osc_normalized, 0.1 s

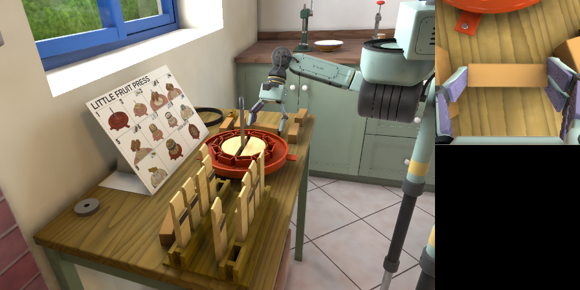R 554 -256 809, 10 54 -84, 98 -20 0, 99. Base. Camera 329 721 1259, 35 -82 -46, -93 -36 -7

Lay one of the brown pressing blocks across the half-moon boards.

[0.000, 0.000, 0.000, 0.000, 0.000, -0.006, -0.48, 0.000, 0.000, 0.000]
